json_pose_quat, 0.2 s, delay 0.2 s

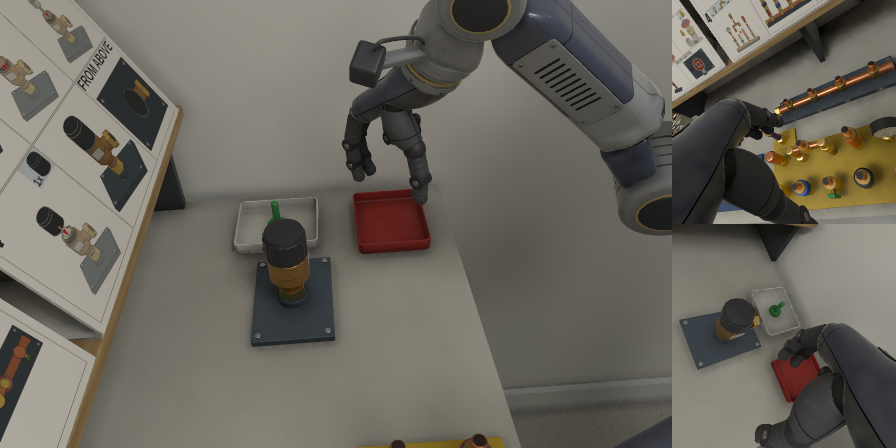R 372 -450 228, -4 14 -99, 33 -93 -15, 72, tips 15 3 124, 24 90 125, 6 91 125, -10 40 66, -21 39 60. L 425 -52 263, 0 0 -100, -100 0 0, 96, tips 15 12 123, 21 -106 124, 4 -106 125, -13 -107 122, -28 -104 102. Base. Camera 582 4 591, -23 -73 -65, -94 35 -6
{"right": {"position": [0.372, -0.450, 0.228], "rotation": [0.073, -0.983, -0.168, 0.008], "gripper": 0.072, "thumb": [0.015, 0.003, 0.124], "index": [0.024, 0.090, 0.125], "middle": [0.006, 0.091, 0.125], "ring": [-0.010, 0.040, 0.066], "little": [-0.021, 0.039, 0.060]}, "left": {"position": [0.425, -0.052, 0.263], "rotation": [0.000, -0.707, 0.707, 0.001], "gripper": 0.096, "thumb": [0.015, 0.012, 0.123], "index": [0.021, -0.106, 0.124], "middle": [0.004, -0.106, 0.125], "ring": [-0.013, -0.107, 0.122], "little": [-0.028, -0.104, 0.102]}, "base": [0.000, 0.000, 0.000]}

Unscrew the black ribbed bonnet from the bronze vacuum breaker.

{"right": {"position": [0.395, -0.465, 0.225], "rotation": [0.093, -0.995, 0.027, -0.011], "index": [0.024, 0.091, 0.125], "middle": [0.006, 0.090, 0.125]}}
